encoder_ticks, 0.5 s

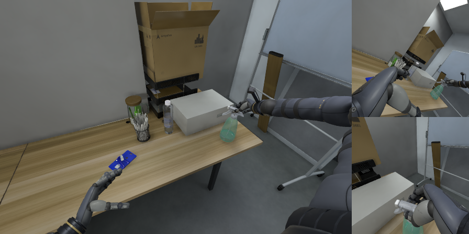R joints -64 108 27 72 -130 5 -62, 613 -619 228, 57 34 -75, 55 -83 5, 15, tips 15 31 124, 20 61 125, 4 61 125, -12 61 121, -27 62 109. L joints -12 20 -14 119 82 -31 10, 425 32 218, 7 -98 -21, -98 -2 -22, 96, tips 15 12 123, 21 -106 124, 4 -106 125, -13 -107 122, -28 -104 102. Torso joints 736. Camera 130 -36 710, 72 -32 -62, -41 -91 0
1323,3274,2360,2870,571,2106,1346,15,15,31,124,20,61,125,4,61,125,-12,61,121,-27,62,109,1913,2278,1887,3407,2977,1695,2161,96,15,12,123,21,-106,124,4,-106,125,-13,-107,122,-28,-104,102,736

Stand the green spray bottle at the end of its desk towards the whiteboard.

1301,3272,2373,2873,384,2109,1535,1,17,51,117,20,49,121,4,54,122,-12,59,121,-27,61,109,1913,2279,1887,3408,2976,1695,2163,96,15,12,123,21,-106,124,4,-106,125,-13,-107,122,-28,-104,102,735
